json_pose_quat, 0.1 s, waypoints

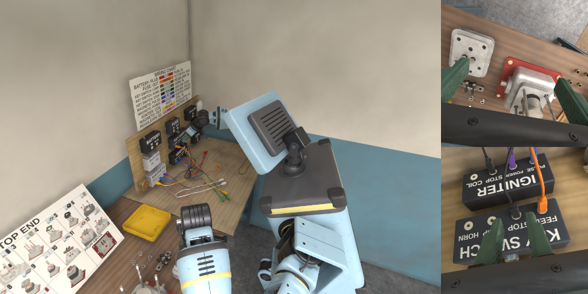R 712 -421 190, 59 -5 -80, 10 99 1, 29. L 340 336 229, 0 0 -100, -1 100 0, 110. Base. Camera 194 680 870, 22 -83 -52, -96 -28 4
{"right": {"position": [0.712, -0.421, 0.190], "rotation": [0.312, 0.049, 0.949, -0.011], "gripper": 0.029}, "left": {"position": [0.340, 0.336, 0.229], "rotation": [0.000, -0.004, 1.000, 0.002], "gripper": 0.110}, "base": [0.000, 0.000, 0.000]}

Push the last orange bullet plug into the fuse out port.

{"right": {"position": [0.710, -0.422, 0.192], "rotation": [0.300, 0.049, 0.953, -0.010]}, "left": {"rotation": [0.000, 0.000, 1.000, 0.000]}}
